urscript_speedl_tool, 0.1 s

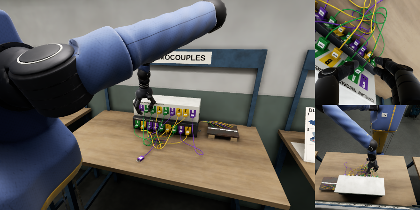R -96 476 1074, -5 97 22, -92 5 -40, 41, tips 0 -35 178, 15 28 179, -15 27 178. Base. Camera 667, -1 38 92, 100 2 0

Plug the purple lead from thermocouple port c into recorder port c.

speedl(in_tool([0.154, 0.156, -0.035, -0.33, 0.10, -1.52]), a=5)
rq_move(196)
set_thumb([0.000, 0.024, -0.002])
set_index([0.000, 0.000, 0.000])
set_middle([0.000, 0.000, 0.000])
set_base([0.000, 0.000, 0.00])
